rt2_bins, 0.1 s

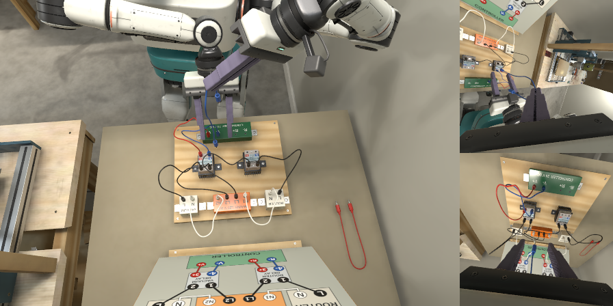R 393 151 229, 53 11 -84, -22 98 -1, 61. L 413 163 475, 16 -69 -71, 50 -56 66, 2. Base. Camera 750 256 930, -40 -8 -91, -15 99 -2

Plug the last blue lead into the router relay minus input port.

0 134 130 127 128 128 128 185 128 128 128 128 128 128 247 128 128 128
